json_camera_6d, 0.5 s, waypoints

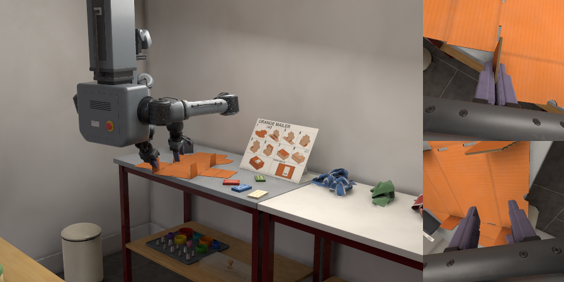R -169 79 2738, 6 75 65, -37 63 -69, 45. L -305 131 2823, 26 64 72, 91 9 -40, 6. Base. Camera 790, 0 -98 -22
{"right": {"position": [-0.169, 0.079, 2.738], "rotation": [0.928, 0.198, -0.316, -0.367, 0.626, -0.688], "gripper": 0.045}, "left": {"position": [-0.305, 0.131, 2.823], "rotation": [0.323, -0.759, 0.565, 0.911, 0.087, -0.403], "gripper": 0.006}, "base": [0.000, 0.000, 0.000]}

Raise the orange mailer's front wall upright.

{"right": {"position": [-0.169, 0.079, 2.737], "rotation": [0.929, 0.195, -0.315, -0.366, 0.626, -0.688], "gripper": 0.045}, "left": {"position": [-0.296, 0.112, 2.841], "rotation": [0.407, -0.379, 0.831, 0.911, 0.096, -0.402], "gripper": 0.000}, "base": [0.000, 0.000, 0.000]}
